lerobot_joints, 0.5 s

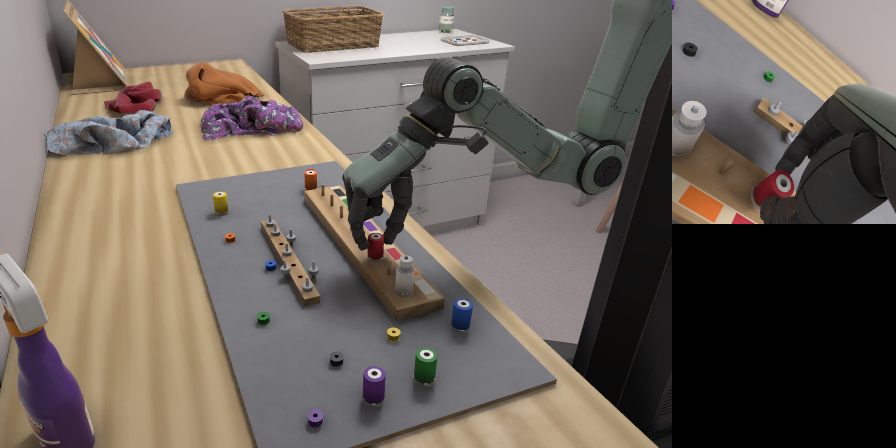R joints -2 5 121 1 -88 -1, 576 43 69, 1 0 -100, 100 6 1, 12, tips 19 35 149, 21 78 150, 8 54 76, -14 52 67. Torso joints 617. Camera 867 746 512, -26 -83 -48, -95 30 0
{"j1.pos": -2.4, "j2.pos": 4.7, "j3.pos": 120.8, "j4.pos": 0.6, "j5.pos": -87.8, "j6.pos": -0.8, "grip.pos": 11, "thumb_x.pos": 19.4, "thumb_y.pos": 35.0, "thumb_z.pos": 148.7, "index_x.pos": 20.6, "index_y.pos": 78.4, "index_z.pos": 150.4, "middle_x.pos": 8.2, "middle_y.pos": 54.2, "middle_z.pos": 76.2, "ring_x.pos": -13.7, "ring_y.pos": 52.0, "ring_z.pos": 67.1, "t1.pos": 616.9}

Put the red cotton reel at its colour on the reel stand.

{"j1.pos": -2.4, "j2.pos": 5.3, "j3.pos": 121.7, "j4.pos": 0.6, "j5.pos": -89.1, "j6.pos": -0.8, "grip.pos": 8, "thumb_x.pos": 19.2, "thumb_y.pos": 37.7, "thumb_z.pos": 148.7, "index_x.pos": 20.9, "index_y.pos": 75.7, "index_z.pos": 150.4, "middle_x.pos": 8.2, "middle_y.pos": 52.2, "middle_z.pos": 89.2, "ring_x.pos": -13.7, "ring_y.pos": 48.0, "ring_z.pos": 80.1, "t1.pos": 616.9}
